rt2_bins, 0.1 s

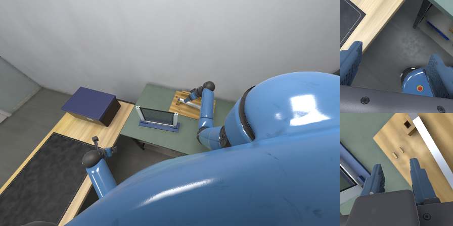R 522 -400 977, 38 34 -86, 25 -93 -26, 40. L 409 260 963, 42 5 -91, -21 -96 -16, 94. Base. Head -26 60. Camera 90 -29 1720, 45 -22 -87, -44 -90 0

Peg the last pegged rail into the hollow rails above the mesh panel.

0 127 119 122 122 121 140 147 128 128 128 128 128 128 0 128 128 128 128 128
